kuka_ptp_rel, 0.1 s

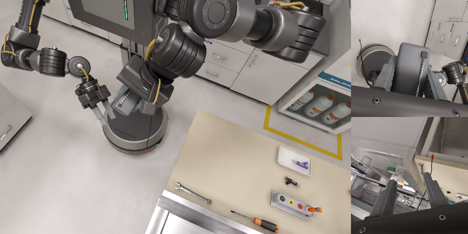R joints 47 7 -66 115 -58 -56 51, 430 137 197, 40 68 -62, -87 6 -49, 44. L joints 128 57 -97 115 -71 33 -17, 476 266 475, 17 -47 -87, -2 -88 47, 40. Torso joints 867. Camera 704 425 907, -49 -7 -87, -37 92 13

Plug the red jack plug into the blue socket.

R: PTP_REL {A1 -1.42, A2 -0.22, A3 0.60, A4 -1.39, A5 1.14, A6 1.17, A7 1.08}
L: PTP_REL {A1 -0.61, A2 -1.88, A3 1.01, A4 -0.72, A5 0.84, A6 -0.40, A7 3.84}
L: GRIP(30.2)
